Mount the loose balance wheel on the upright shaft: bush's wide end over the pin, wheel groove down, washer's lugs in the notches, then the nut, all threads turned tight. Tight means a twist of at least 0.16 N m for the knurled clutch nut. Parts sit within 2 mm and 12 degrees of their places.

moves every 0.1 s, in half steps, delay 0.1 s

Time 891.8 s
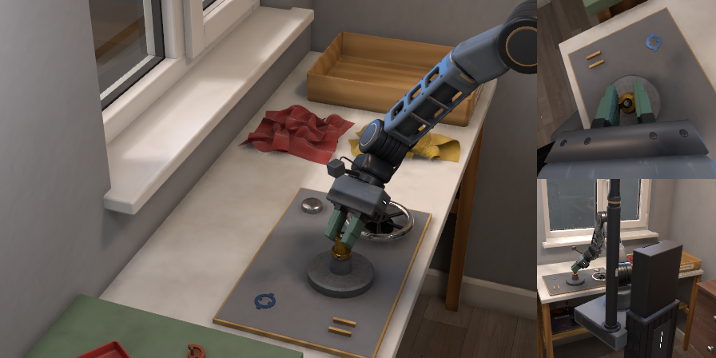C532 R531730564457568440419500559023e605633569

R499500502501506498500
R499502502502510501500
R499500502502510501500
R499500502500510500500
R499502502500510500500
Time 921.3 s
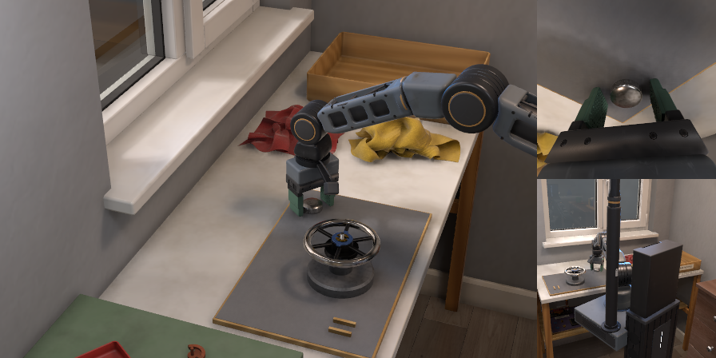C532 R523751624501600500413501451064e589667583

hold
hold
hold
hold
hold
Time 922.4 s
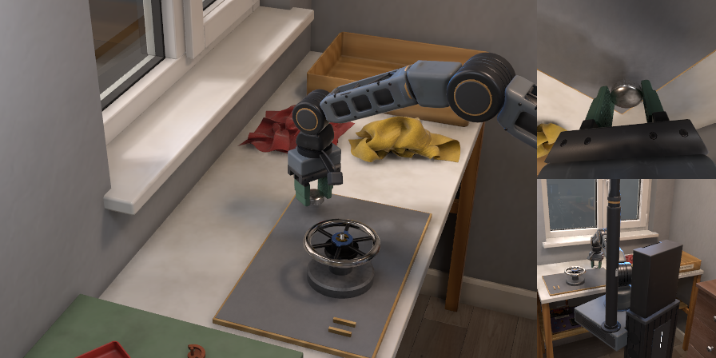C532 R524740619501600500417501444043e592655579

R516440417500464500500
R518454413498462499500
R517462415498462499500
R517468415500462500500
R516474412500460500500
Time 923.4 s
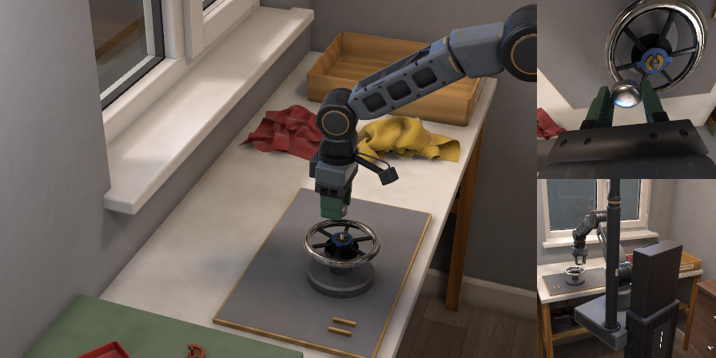C532 R532723575501600500470501405043e604630556

R509504457500482500500
R505508475498490499500
R503508488498494499500
hold
hold
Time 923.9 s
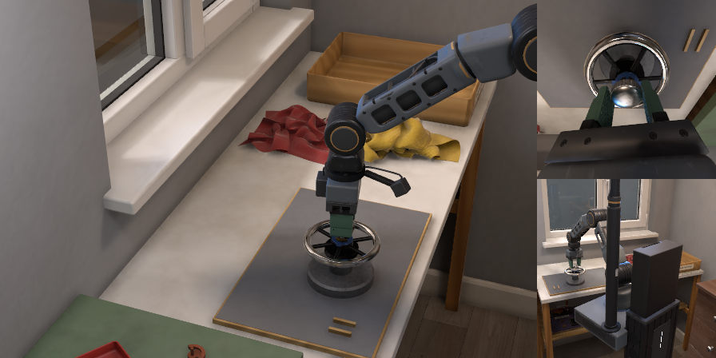C532 R533724567501600500483500402043e604629554

R500498500
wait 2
R500500500
R500504500502500501500
R500506500
R503508499
R502510501
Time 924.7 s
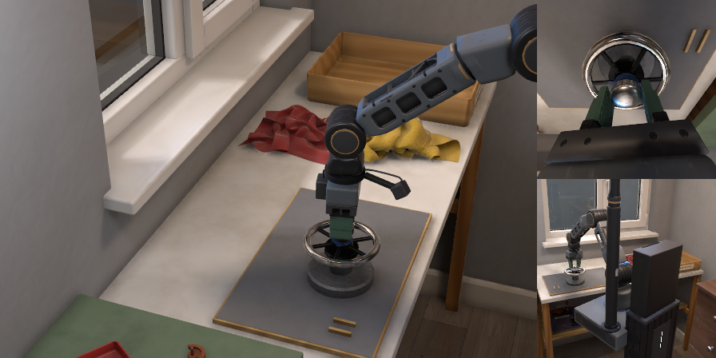C532 R533725567501600501482501402043e604629554

R500510500
R500508500
R500506500
R500504500
R500498500
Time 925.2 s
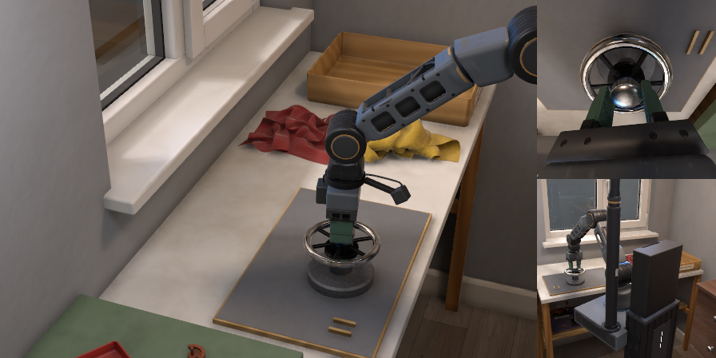C532 R533727567501600500482501402042e603630554

hold
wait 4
R502498501500544500500
R502500501500590500500
R502500501500612500500
R500500500500612500500
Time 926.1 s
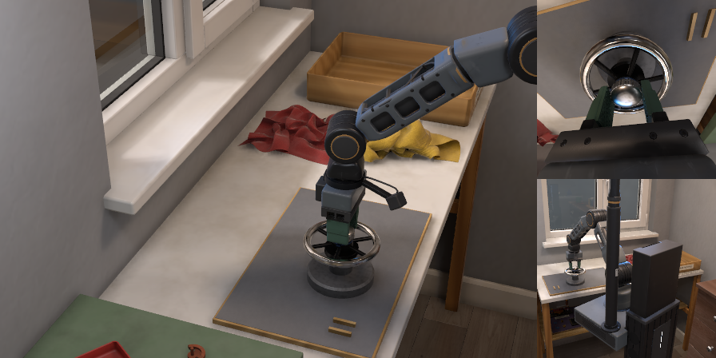C532 R533727567501600500445501416042e603630554

R500500500501614503500
R500500500501614503500
R500500500499612502500
R500500500499612502500
R500500500499614502500
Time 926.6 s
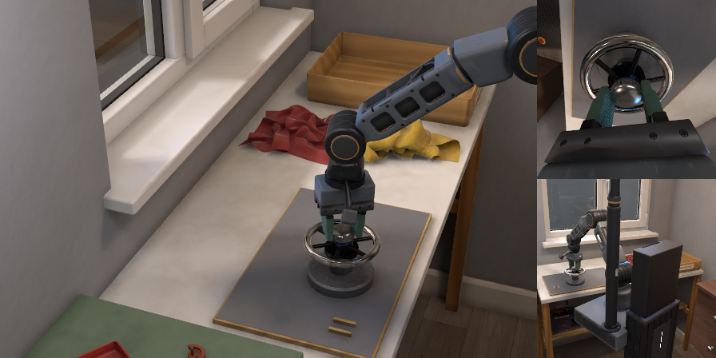C532 R533727567501600500400501502042e603630554

R500500500501614503500
R500498500501614503500
R500498500501612503500
R500496500501612503500
R500496500502606504500
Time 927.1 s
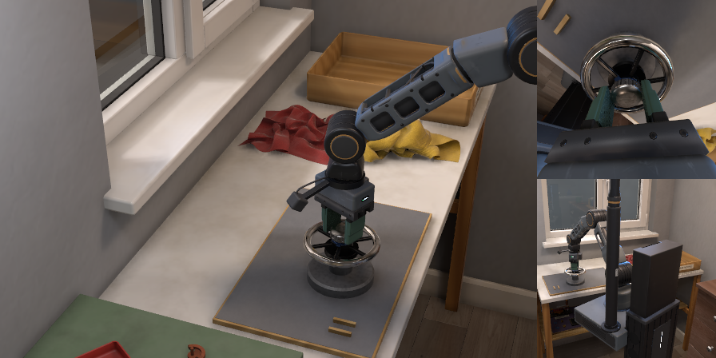C532 R533727567501600500449501586042e603630554

R500496500502568504500
R500496500502526501500
hold
hold
R499496502500500500510
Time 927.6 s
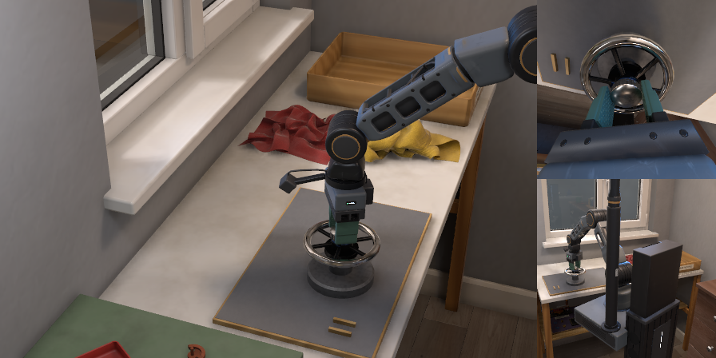C532 R533727567501600500487500599042e603630554

hold
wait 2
R500498500
hold
R501502498501492498500
R500502500501456498500
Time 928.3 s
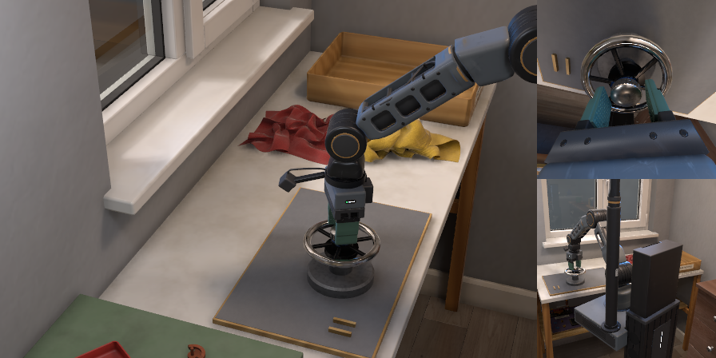C532 R533727567501600500486500599052e603630554

R500502500500416500500
R500500500500394500500
R502500501500388500500
R500500500500390500500
R500500500501388498500
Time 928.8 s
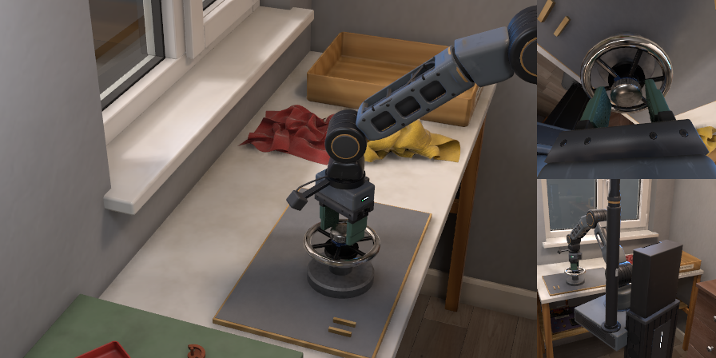C532 R533727567501600500420500559052e603630554

R500500500501390498500
R500500500500390500500
R500502500500390500500
R500500500501390498500
R500500500501388498500
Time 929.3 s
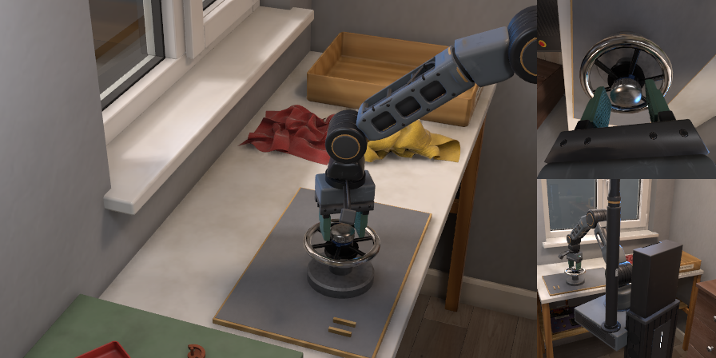C532 R533727567500600501406501465052e603630554

R500500500498390499500
R502500501498388499500
R500500500501388498500
R500500500501388498500
R500502500500390500500
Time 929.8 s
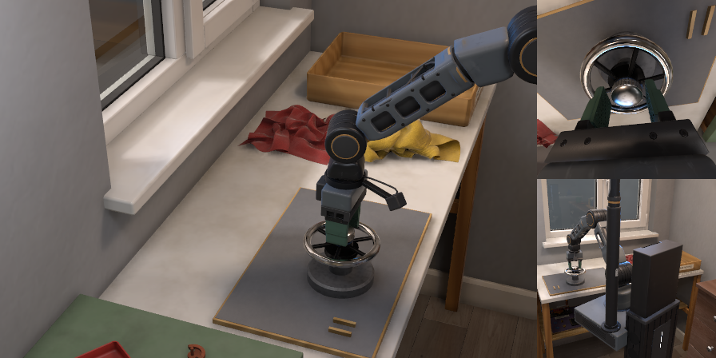C532 R533727567501600501478501402052e603630554

R500502500500388500500
R500500500500388500500
R500500500500390500500
R500500500500390500500
R500500500501388498500
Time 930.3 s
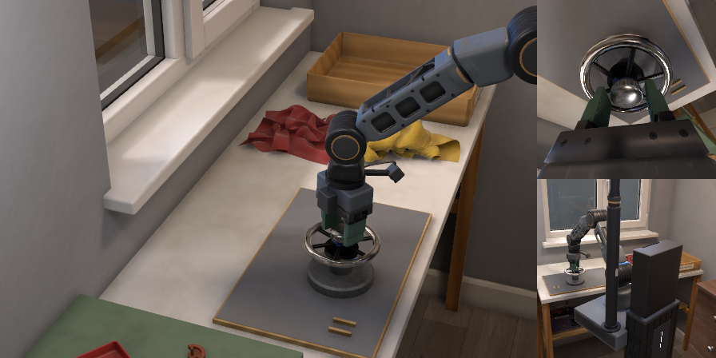C532 R533728567500600500570500429052e603630554

R500500500501388498500
R500500500500388500500
R500500500500390500500
R500500500500390500500
R500500500501390498500
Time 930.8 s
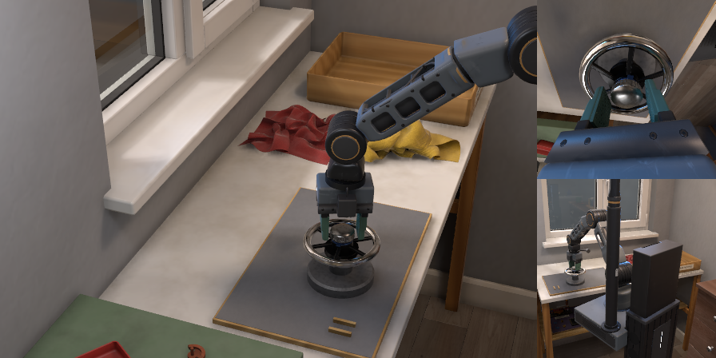C532 R533727567501600500598499521052e603630554

R500500500501390498500
R500500500500396500480
R500502500500428500500
R502500501500468500500
R500500500
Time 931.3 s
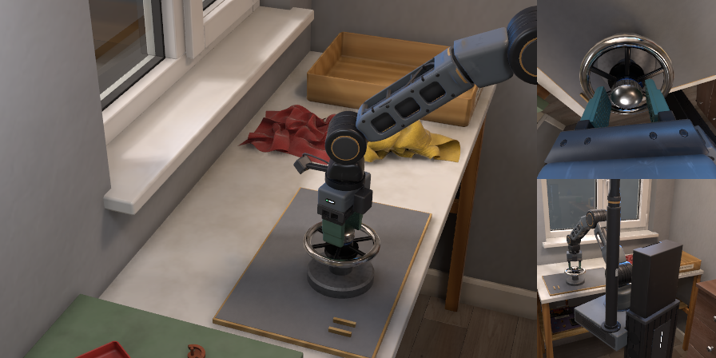C532 R533728567501600501552499585052e603630554

hold
hold
hold
hold
R499500502500546500500
R499500502500590500500
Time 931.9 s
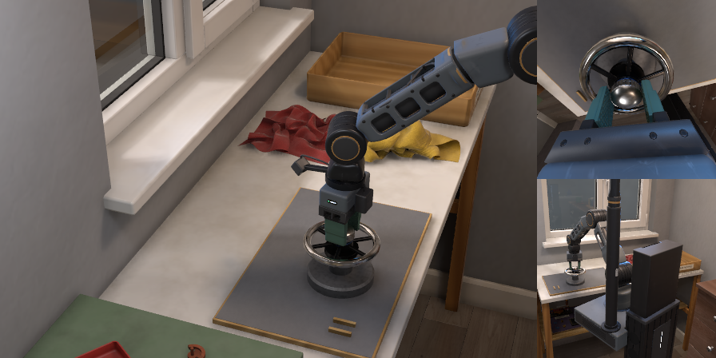C532 R533728567501600501553499585043e603630554

R499500502500610500500
R499500502499612502500
R499500502499612502500
R499500502499612502500
R499500502501614503500
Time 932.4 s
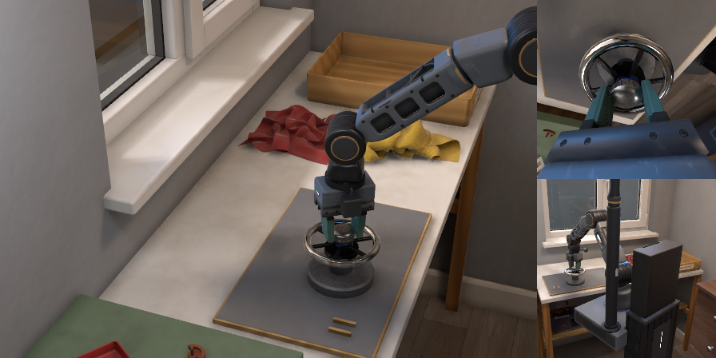C532 R533728567501600500600499504043e603630554

R500500500501614503500
R500500500501612503500
R500500500501612503500
R500500500502612501500
R502500501502612501500
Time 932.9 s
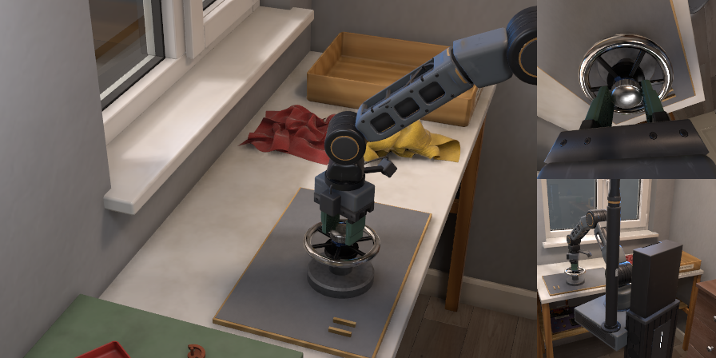C532 R533728567501600500556500417043e603630554

R502500501502612501500
R502500501502612501500
R502500501500612500500
R500500500500612500500
R500500500502612501500
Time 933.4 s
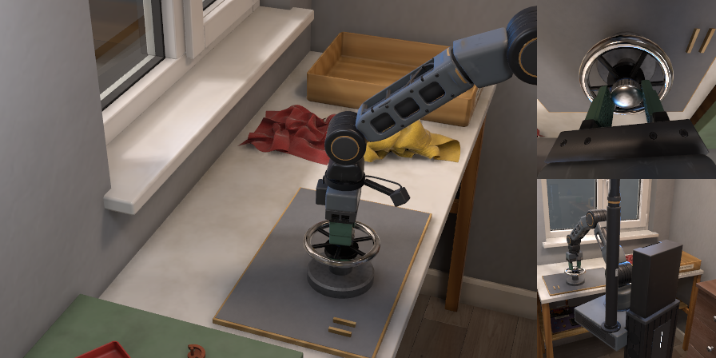C532 R533728567501600500460500408043e603630554

R500500500502610501500
R500500500500612500500
R500500500500614500500
R500500500499614502500
R500500500499612502500
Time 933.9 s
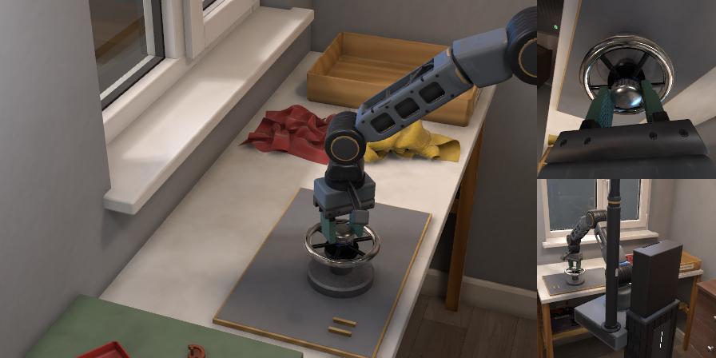C532 R533728567501600500401501484043e603630554

R500500500499612502500
R500500500501612503500
R500500500502612501500
R500500500502612501500
R500500500501610503500
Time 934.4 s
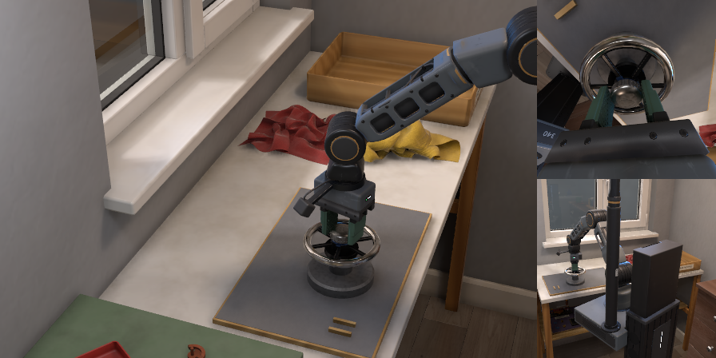C532 R533728567501600500434501575043e603630554

R500500500501604503510
R500500500502570501509
R500500500502532501500
hold
R500500500500502500500
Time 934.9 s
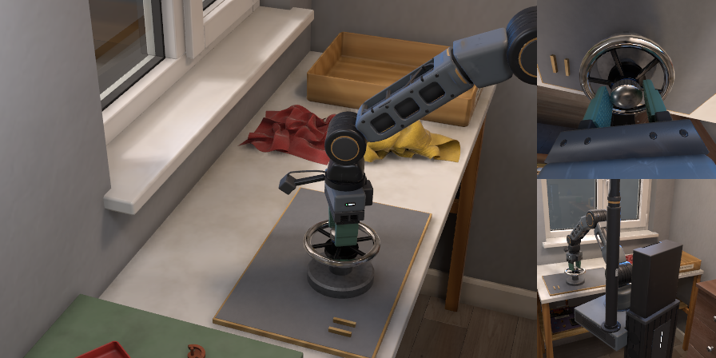C532 R533728567501600500490500599053e603630554

hold
hold
hold
hold
R500500500500454500500
R500500500500410500500
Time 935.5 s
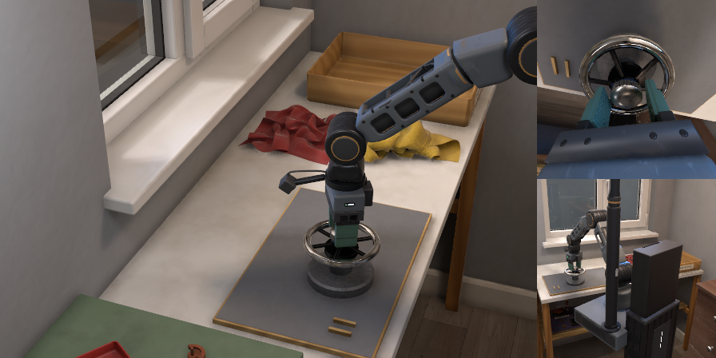C532 R533728567501600500488500599052e603630554

R500500500500390500500
R500500500500390500500
R500500500501388498500
R500500500501388498500
R500500500500388500500
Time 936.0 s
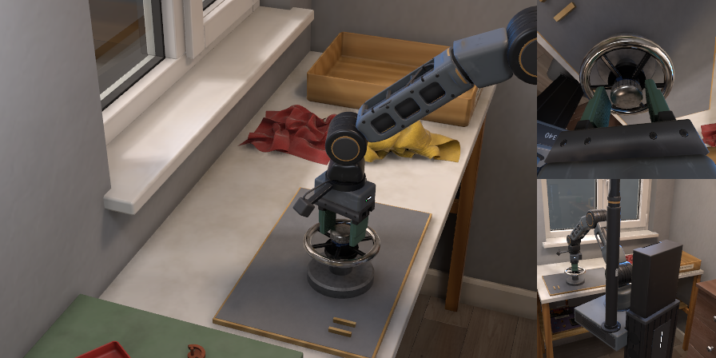C532 R533728567501600501410501544052e603630554

R499500502500390500500
R499500502500390500500
R500500500501388498500
R500500500501386498500
R500500500501386498500
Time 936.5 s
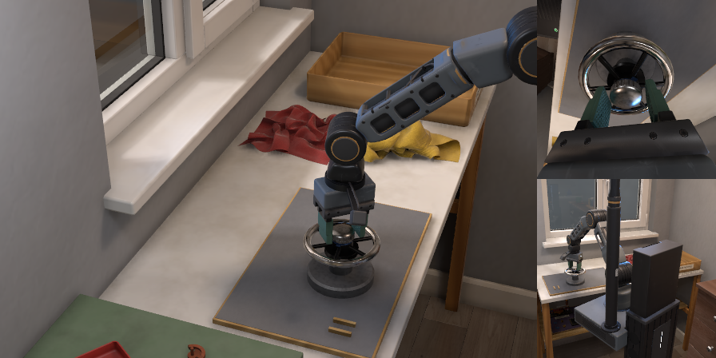C532 R533728567501600501414501449052e603630554

R500500500498386499500
R500500500498390499500
R500500500500390500500
R500500500500388500500
R500498500501386498500
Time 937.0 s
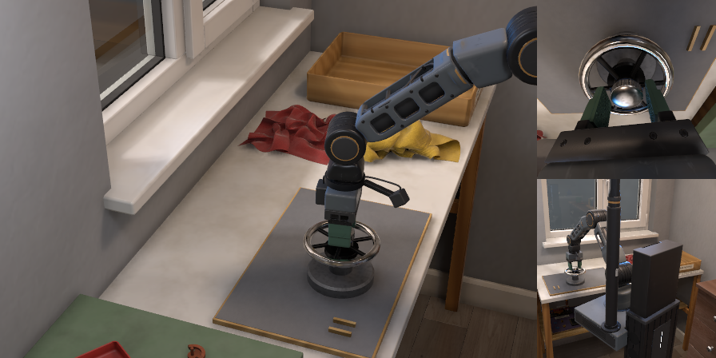C532 R533728567501600500497500400052e603630554

R500498500501388498500
R500500500500390500500
R500500500500390500500
R502500501500388500500
R500500500500388500500
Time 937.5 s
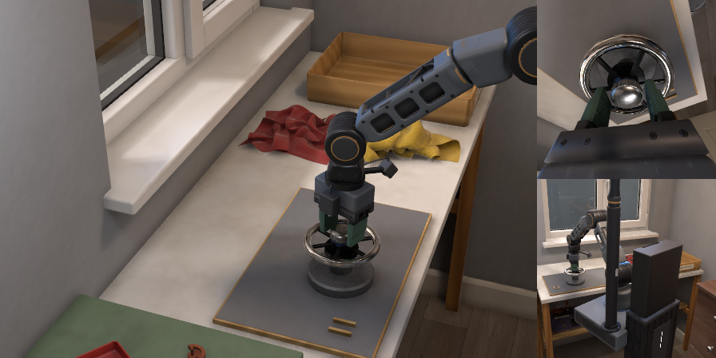C532 R533728567501600500583500444052e603630554

R500500500500388500500
R500500500501388498500
R500500500501388498500
R500500500500388500500
R500500500500388500500
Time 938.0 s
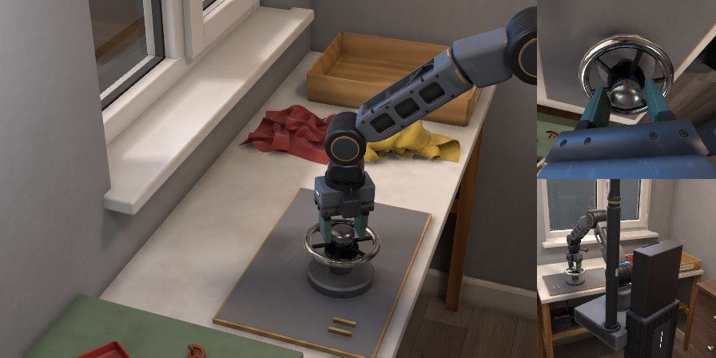C532 R533728567501600501592499540052e603630554

R500500500500396500480
R500500500500430500500
R500500500500468500500
R500500500500492500500
hold
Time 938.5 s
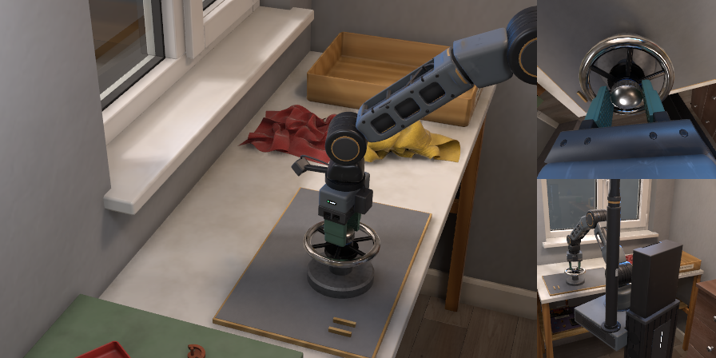C532 R533728567501600500551499586044e603630554

hold
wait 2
R500500500500544500500
R500500500500590500500
R500500500500610500500
R500500500500612500500
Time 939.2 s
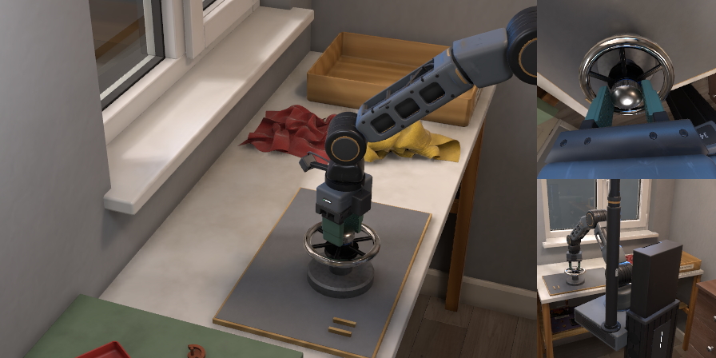C532 R533728567501600500581499559044e603630554

R500500500500612500500
R500500500499612502500
R500500500499610502500
R500500500499614502500
R500500500501612503500
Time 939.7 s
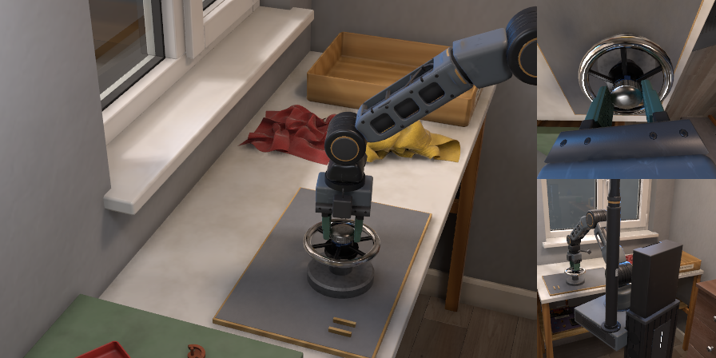C532 R533728567501600500593499464044e603630554

R500500500502610501500
R500500500502614501500
R500500500501612503500
R500500500501612503500
R500500500502612501500
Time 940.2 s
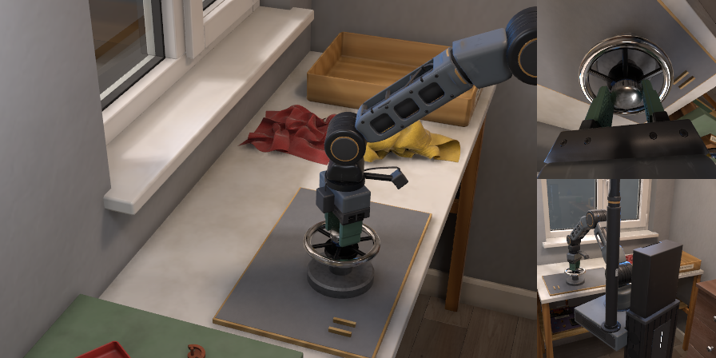C532 R533728567501600500520500402044e603630554

R500500500500612500500
R499500502500614500500
R499500502502614501500
R499500502502614501500
R499500502500612500500
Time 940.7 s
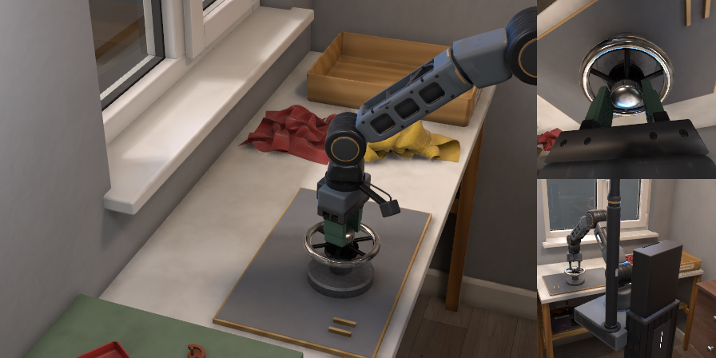C532 R533728567501600500428501431044e603630554

R499500502500612500500
R499500502500612500500
R500500500502612501500
R500500500502614501500
R500500500499614502500
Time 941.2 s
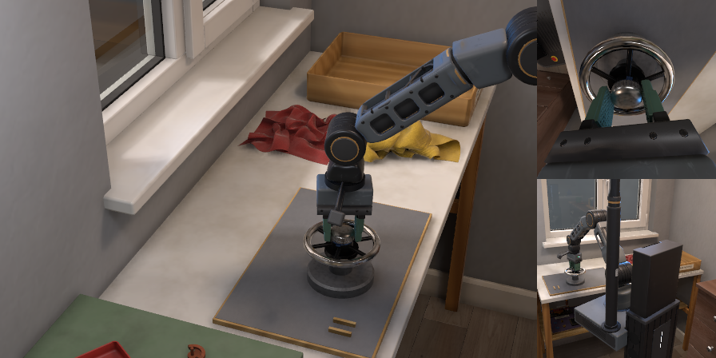C532 R533728567501600501403501523044e603630554

R499500502499612502500
R499500502501612503500
R499500502502610501500
R500500500502604501510
R502500501502570501508
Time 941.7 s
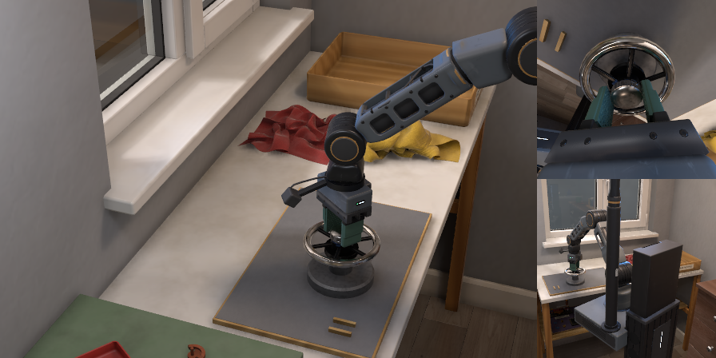C532 R533728567501600500467501594044e603631554

R502500501502532501500
hold
hold
R498500499500500500500
hold
